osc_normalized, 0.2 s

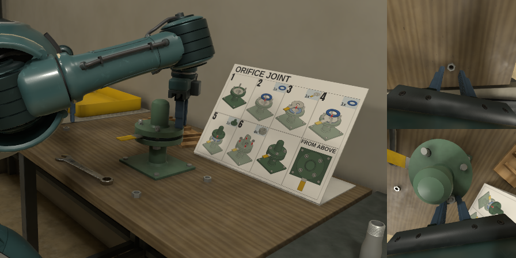R 463 65 128, 1 -1 -100, 60 80 0, 24. L 218 463 38, 1 -8 -100, -100 -9 0, 34. Base. Camera 52 -894 412, 41 87 -28, 91 -40 8

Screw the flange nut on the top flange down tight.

[-0.001, 0.012, -0.001, 0.001, 0.000, 0.514, 0.40, 0.000, 0.000, 0.000, 0.000, 0.000, 0.000, 0.38, 0.000, 0.000, 0.000]
